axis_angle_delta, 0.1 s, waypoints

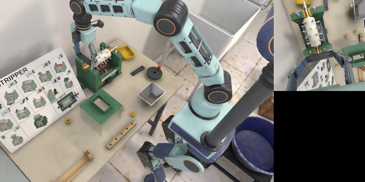R 591 207 978, -1 1 -100, -100 0 1, 99. Base. Camera -7 683 1749, 31 -52 -80, -75 -64 13

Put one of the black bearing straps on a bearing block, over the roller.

position: 0.6 -0.8 -1.2; rotation: -0.55 -0.83 0.01 0.4; gripper: 9.0
base: 0.0 0.0 0.0
